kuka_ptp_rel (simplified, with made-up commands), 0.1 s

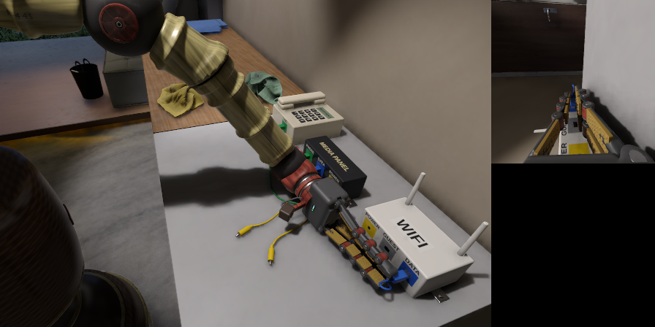R joints 29 54 37 53 -100 76 53, 564 -603 750, -22 -97 -10, -1 10 -99, 10. Torso joints 73. Camera 227 -643 1175, 51 58 -63, 76 -65 1

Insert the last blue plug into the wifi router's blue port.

PTP_REL {A1 -0.01, A2 0.35, A3 -0.27, A4 -0.35, A5 0.08, A6 -0.05, A7 -0.28}
GRIP(6.0)
